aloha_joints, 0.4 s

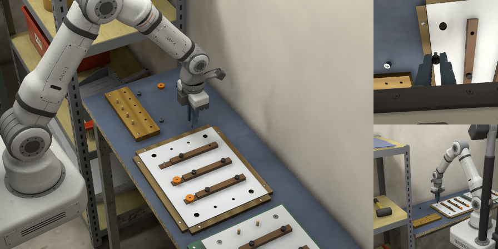R joints 5 30 111 0 39 0, 552 -39 90, 0 0 -100, -8 -100 0, 12. Torso joints 544. Base. Camera -238 -1203 1344, 41 62 -67, 84 -55 0
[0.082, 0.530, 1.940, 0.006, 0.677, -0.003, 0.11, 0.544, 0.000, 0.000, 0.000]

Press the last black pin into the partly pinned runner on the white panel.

[0.207, 0.592, 1.859, -0.005, 0.692, -0.120, 0.00, 0.544, 0.000, 0.000, 0.000]
